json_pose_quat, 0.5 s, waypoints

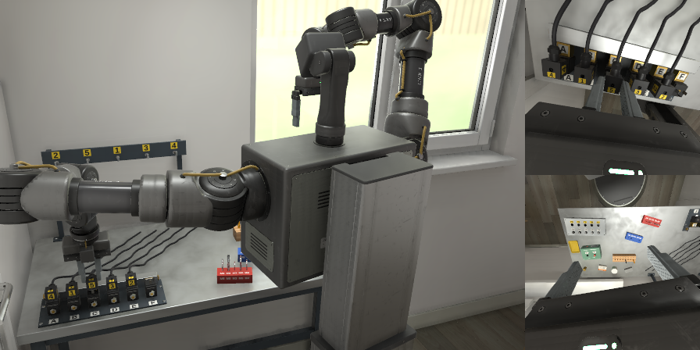R 286 -138 477, 0 0 -100, 0 100 0, 110. L 413 468 96, 10 -2 -100, -22 -98 -1, 27. Base. Camera -701 637 806, 79 -49 -37, -52 -85 2
{"right": {"position": [0.286, -0.138, 0.477], "rotation": [0.000, 0.000, -1.000, -0.001], "gripper": 0.110}, "left": {"position": [0.413, 0.468, 0.096], "rotation": [0.003, 0.993, -0.109, 0.050], "gripper": 0.027}, "base": [0.000, 0.000, 0.000]}

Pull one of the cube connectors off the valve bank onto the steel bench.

{"right": {"position": [0.285, -0.138, 0.477]}, "left": {"position": [0.412, 0.469, 0.090], "rotation": [0.005, 0.993, -0.109, 0.055], "gripper": 0.039}, "base": [0.000, 0.000, 0.001]}
